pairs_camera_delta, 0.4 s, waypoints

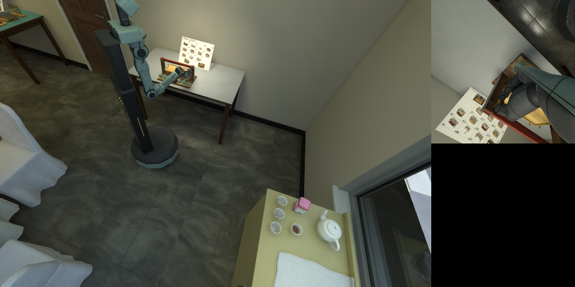R -279 -788 1943, 26 -77 58, -11 58 81, 2, tips 20 41 148, 22 70 150, 9 54 76, -13 51 67. Base. Camera 1303, 10 -59 -80

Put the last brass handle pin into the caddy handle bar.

position x=+4 y=-11 z=+9 rotation rx=+0.0 ry=-0.4 rz=-0.6 grip=-2 thumb thumb_x=+1 thumb_y=+11 thumb_z=-3 index index_x=+2 index_y=-11 index_z=-4 middle middle_x=+0 middle_y=-1 middle_z=+1 ring ring_x=+0 ring_y=+0 ring_z=+0
